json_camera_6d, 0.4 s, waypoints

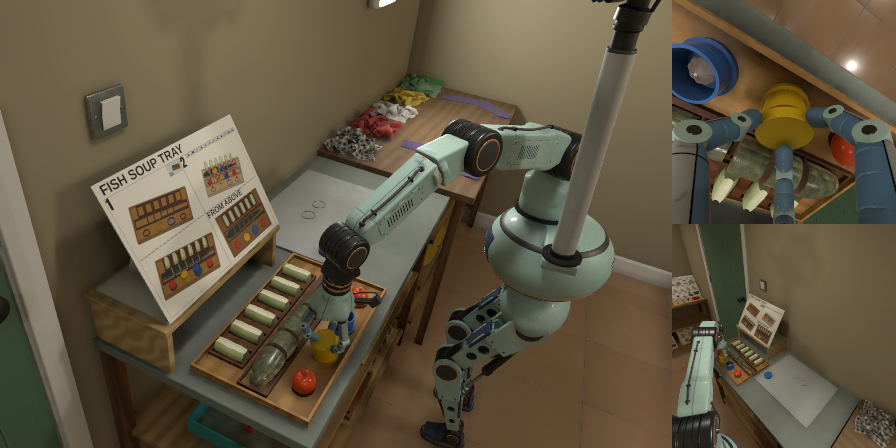R -23 246 1097, -15 81 57, -42 47 -78, 42, tips 0 -32 146, 29 15 146, -19 11 143. Base. Camera 885, 11 -82 -56
{"arm": {"position": [-0.023, 0.246, 1.097], "rotation": [0.896, 0.358, -0.264, -0.417, 0.469, -0.779], "gripper": 0.042, "thumb": [0.000, -0.032, 0.146], "index": [0.029, 0.015, 0.146], "middle": [-0.019, 0.011, 0.143]}, "base": [0.000, 0.000, 0.000]}

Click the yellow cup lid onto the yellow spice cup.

{"arm": {"position": [-0.025, 0.245, 1.099], "rotation": [0.896, 0.359, -0.263, -0.417, 0.469, -0.778], "gripper": 0.025, "thumb": [0.000, -0.021, 0.142], "index": [0.017, 0.005, 0.142], "middle": [-0.018, 0.010, 0.143]}, "base": [0.000, 0.000, 0.000]}
